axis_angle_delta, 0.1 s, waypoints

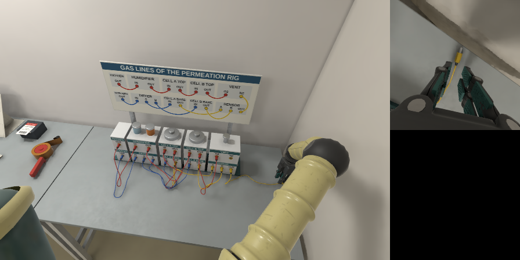R 711 -774 915, 0 0 -100, -100 -8 0, 26. Camera 40 -190 1945, 73 -8 -68, -8 -100 3

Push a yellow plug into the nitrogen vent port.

position: 0.0 -0.1 -0.1; rotation: 0.98 -0.03 -0.18 0.2
